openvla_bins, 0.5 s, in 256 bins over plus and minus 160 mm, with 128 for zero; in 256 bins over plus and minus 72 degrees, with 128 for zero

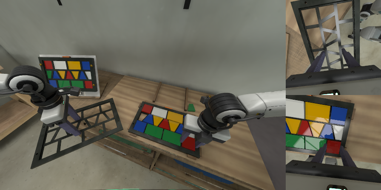R 210 212 431, 0 69 72, 94 25 -24, 54. L -303 140 438, 0 70 72, 43 65 -63, 71. Base. Head 0 46. Camera 500, 0 -70 -72

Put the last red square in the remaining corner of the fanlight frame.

128 128 129 128 128 128 131 128 128 128 128 128 128 112 128 128 128 128 128
